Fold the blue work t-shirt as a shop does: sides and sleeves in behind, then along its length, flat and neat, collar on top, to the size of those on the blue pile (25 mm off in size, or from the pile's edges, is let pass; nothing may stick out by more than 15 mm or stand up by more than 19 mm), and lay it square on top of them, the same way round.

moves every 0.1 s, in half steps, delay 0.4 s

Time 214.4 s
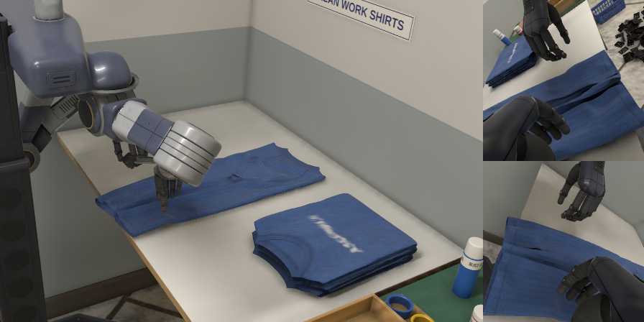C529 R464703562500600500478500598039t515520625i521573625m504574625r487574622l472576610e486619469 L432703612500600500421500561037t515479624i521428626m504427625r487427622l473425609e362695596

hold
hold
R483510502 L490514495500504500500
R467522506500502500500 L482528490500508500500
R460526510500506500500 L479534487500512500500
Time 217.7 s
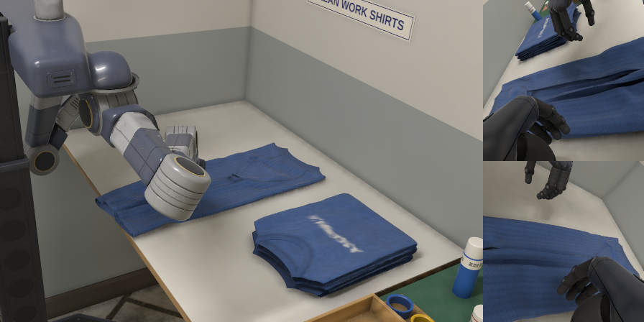C529 R474700569500600500505500600039t515520625i521573625m504574625r487574622l472576610e482634466 L437700624500600499409500540037t515479624i521428626m504427625r487427622l473425609e371699603

R473514501501476499500 L487516457500510500500
R473516501501476499500 L488518461499510499500
R474516502501474501500 L490520466499510499500
R477518502500474500500 L490522469499510499500
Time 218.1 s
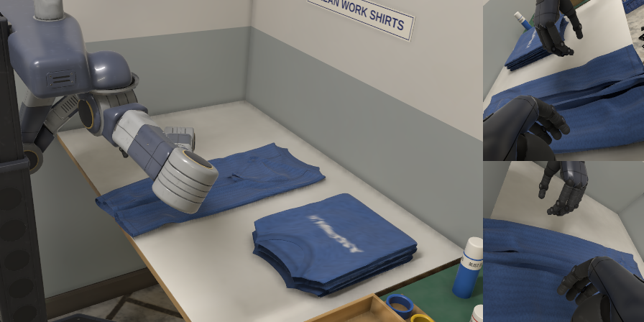C529 R468701569500600500490500599039t515520625i521573625m504574625r487574622l472576610e486631469 L435702615501600500412501547037t515479624i521428626m504427625r487427622l473425609e362695596

R480520502500476500500 L492524474499510499500
R482522501501478501500 L494524479500508500500
R484524498500482500500 L493528481
R486528500500488500500 L493532484
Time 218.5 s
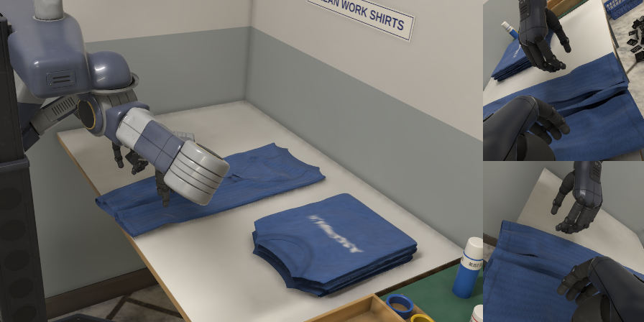C529 R463705569499600501471499596039t515520625i521573625m504574625r487574622l472576610e491629473 L433706606501600499415501553037t515479624i521428626m504427625r487427622l473425609e353690591

R487536501 L495534489
R490542501 L496534490e484480483
R493542501 L496532493
R494536500 L497528497
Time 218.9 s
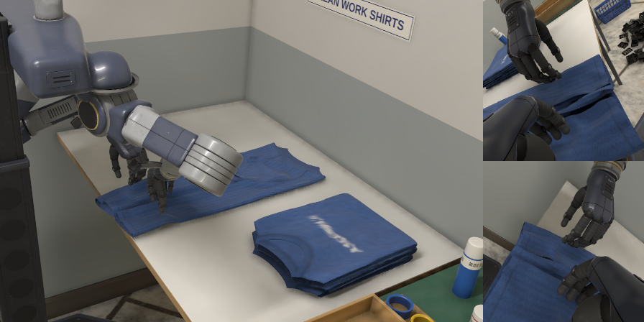C529 R459710569499600501456498590039t515520625i521573625m504574625r487574622l472576610e496629478 L432712601501600499418501558037t515479624i521428626m504427625r487427622l473425609e348686589

R496520501 L497516500
R497506500 L497504500
Ri500501500 L497502500
Rm501501501 Lm499500501
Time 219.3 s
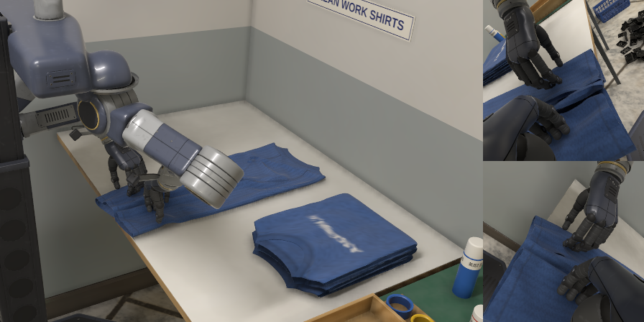C529 R458718569499600501454498589039t515520625i521573625m504574625r487574622l472576610e496637480 L432719598501600499418501558037t515479624i521428626m504427625r487427622l473425609e344682586

Rt500501500
L497502503500502500500i501499500
Rt500501499i500501500 L496502504
L496502507500504500500
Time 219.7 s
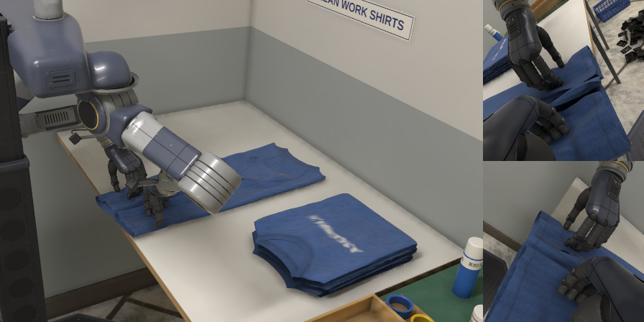C529 R457721569499600502454498589039t515519625i521573625m504573625r487574622l472576610e496639480 L432721598501600499418502558036t515479624i521428625m504427625r487427622l473425609e343681585

Rt501501499 L494502508500506500500
L494502511500506500500
R499502499 L491502514501506501500i500501500
L491502514501506501500
Rt500501501 L491502514501508501500
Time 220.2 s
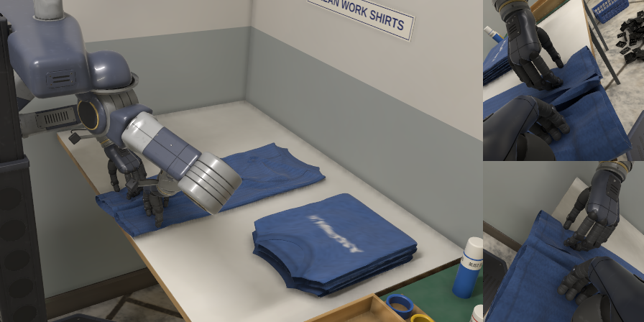C529 R457721569499600502454498589039t515520624i521573625m504574625r487574622l472576610e496639480 L431721599502600499419502559037t515479624i521427625m504427626r487427622l473425609e343682586

R497502497 L491502514500508500500m501500500
L492502515499508501500i500501500
Rm499500500 L492502515500508503500
Rt500499501 L491502514501508501500
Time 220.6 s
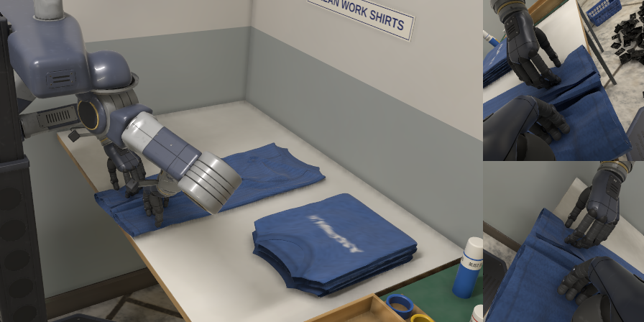C529 R457721569499600502454498589038t515520624i521574625m504574625r487574622l472576610e495639479 L430721601502600499422502563037t515479624i521427625m504427626r487427622l473425609e344683587

L490502512501506501500
R499502496t501499500 L491502514501506501500i500502500
Ri501500501 L493502513500506500500
Rt501498500m501500500 L493502513500506500500m499500499
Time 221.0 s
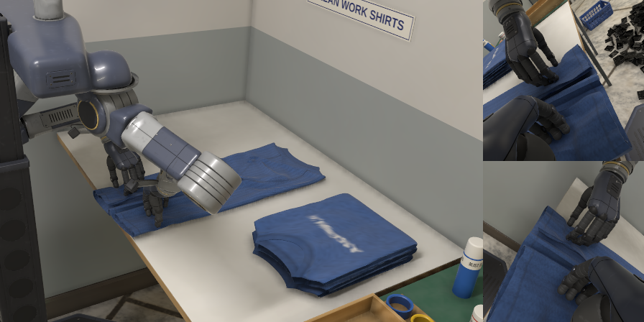C529 R457721569499600502454498589038t515521624i521574625m504574625r487574622l472576610e495639479 L429721604502600498426502567037t515479624i521427625m505427625r487427622l473425609e347685588

Rt501498500 L493502510501506501500
Rt501498500 L494502508501506501500
L496502507
hold
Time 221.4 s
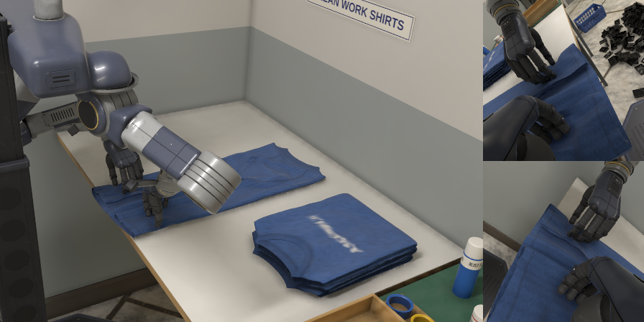C529 R457721568499600502454498589038t515521625i521574625m503574625r487574622l472576610e495638479 L428721606502600499429503571036t515479624i521428625m505427625r487427622l473425609e348687589

Ri499500499 Li499501500m500500501
hold
hold
R499490499t500499500 L497492503
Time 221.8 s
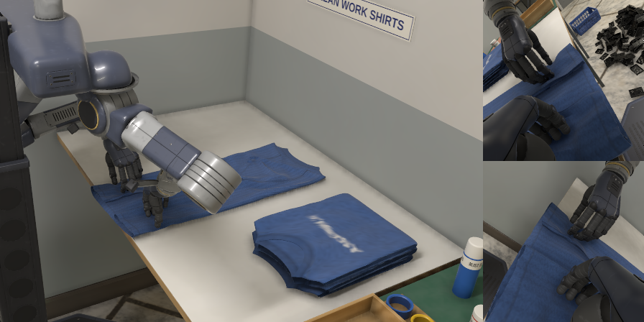C529 R457721568499600502454498589039t515520624i522574626m504574625r487574622l472576610e495638479 L427721608502600499432502574036t515479624i521428626m504427624r487427622l473425609e349688590

R500478500499504499500 L497480503501498501500
R503468500499506499500 L500472503501496501500
R504462502499506499500t500501500 L500468503501496501500i501499500
R506464500497508500500 L501468504501496501500
R507466502497512500500 L503468506501494501500
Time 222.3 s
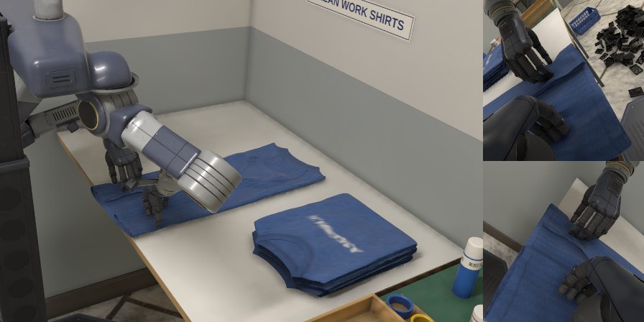C529 R457719568499600501454498589039t515519624i521574625m504574625r487574622l472576610e495638479 L427720608501600499432502573036t515479624i520428626m504427625r487427622l473425609e349688590

R508466500500516500500 L504468510500490500500
R513468499500518500500 L505468514500486500500
R516470496500520500500 L508470517500484500500
R517472495500520500500 L511472523500482500500
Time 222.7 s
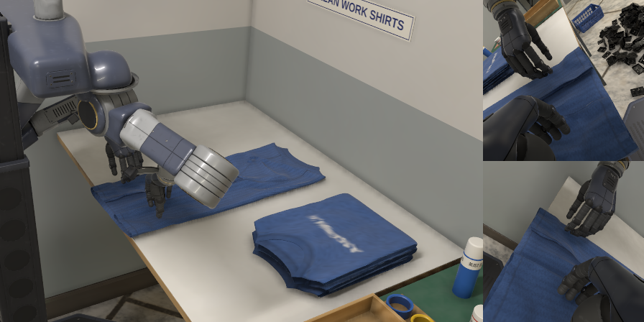C529 R459712568500600500459500591039t516520624i521574625m504574625r487574622l472576610e494634477 L427713609500600500430500571036t515479624i521428626m504427625r487427622l473425609e352690592

R521476494499518499500 L512474527500484500500
R523478495499518499500 L513476529500486500500
R521482494500516500500 L513480529500486500500
R520488492500514500500 L513484529500486500500
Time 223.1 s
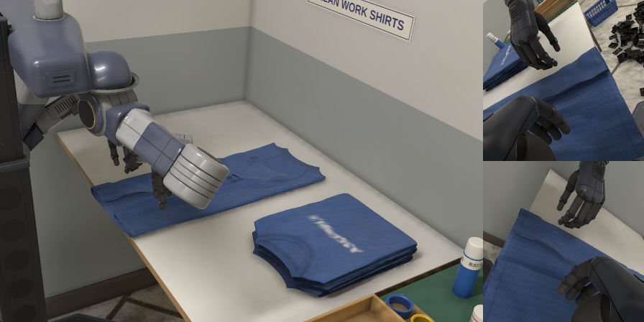C529 R462705568499600500473500596039t516520624i521574625m504574625r487574622l472576610e490631472 L429706612500600500422500563036t515479624i521428626m504427625r487427622l473425609e356692594

R519490493500514500500 L512486527500488500500
R516494496500512500500 L508490523500490500500
R509496497 L504494513
hold
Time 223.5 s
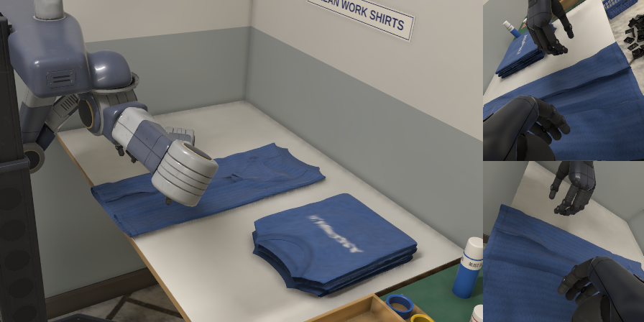C529 R467701566500600500485500599039t516520624i521574625m504574625r487574622l472576610e485628468 L432701618500600500416500554036t515479624i521428626m504427625r487427622l473425609e363696599

hold
hold
B504501500
B515502500
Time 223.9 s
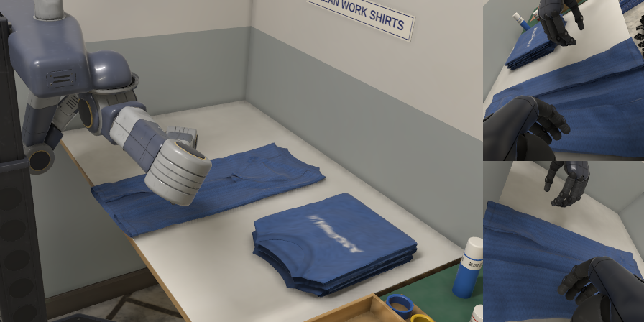C529 R470700565499600500492500600039t516520624i521574625m504574625r487574622l472576610e482626466 L434700622500600500413500549036t515479624i521428626m504427625r487427622l473425609e369698603

B527503500
R505502506500500500500 B531504501
B524503501
hold
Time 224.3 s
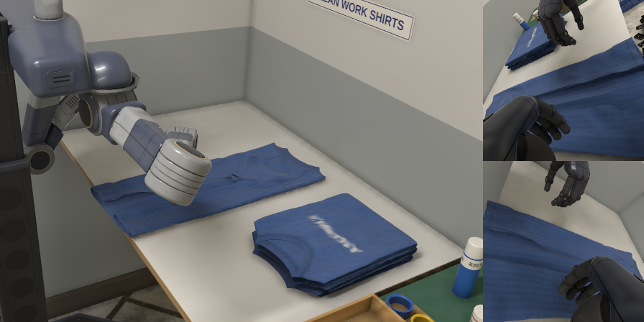C529 R471699566500600500492500600039t516520624i521574625m504574625r487574622l472576610e482626466 L434699623500600500413500549036t515479624i521428626m504427625r487427622l473425609e369698603

R489496494 L489496494
hold
hold
hold
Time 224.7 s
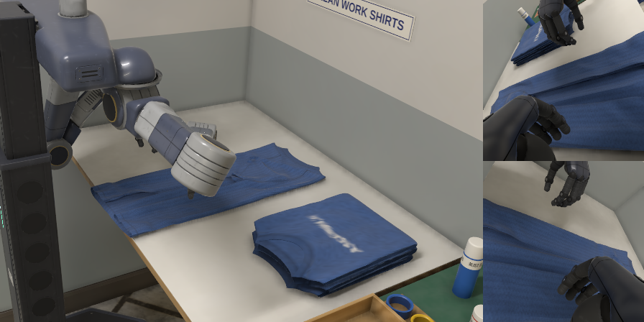C529 R481700575499600500492500600039t516520624i521574625m504574625r487574622l472576610e491626473 L445700632499600500413500549036t515479624i521428626m504427625r487427622l473425609e378698611

hold
hold
hold
hold
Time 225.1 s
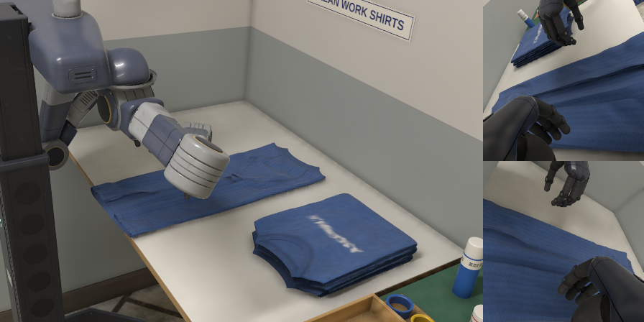C529 R479699572500600501492500600039t516520624i521574625m504574625r487574622l472576610e491626473 L442699629500600500413500549036t515479624i521428626m504427625r487427622l473425609e378698610

R508496506500504500500t499497500i500502500m500502500r500503500l500502500 L508496506500496500500t500503500i500496500m500496500r500496500l500496500
R524496516500508500500 L522496518500492500500
R530496521500512500500 L530496524500488500500m500497500r500497500l500497500
R532494522500512500500t500499500 L533494524500488500500
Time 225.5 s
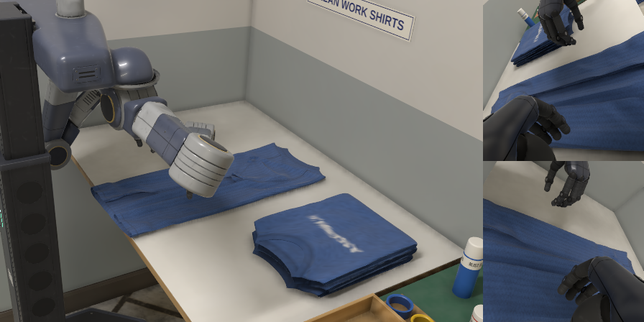C529 R480700573500600500492500600039t516520624i521574625m504574625r487574622l472576610e491626473 L443700630500600500413500549036t515479624i521428626m504427625r487427622l473425609e378698611

R535492525500514500500 L533492524500488500500
R536492527500514500500 L535494525500486500500
R540492528500516497500 L539494529500484497500
R543492528500516497500 L543494531500482497500
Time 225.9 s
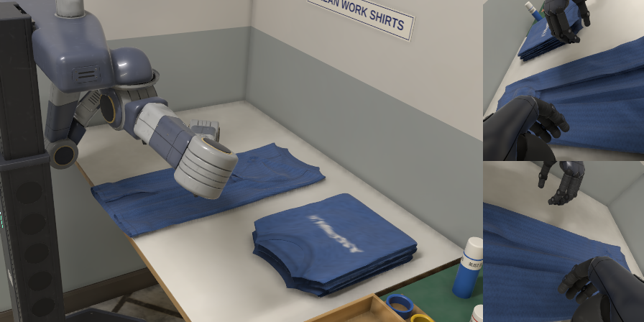C529 R485699577500600500498500600043t515518624i521576625m504576625r487577622l472578610e493628475 L449699634500600500410500543043t515482624i521424626m504424625r487423622l473421609e382700615

R544494530500516500500 L546494531500482500500
R547494533500518500500 L546494531500482500500
R550494535500520500500e532510533 L548494534501482499500
R551494534500520497500e530508535 L551494534501482499500
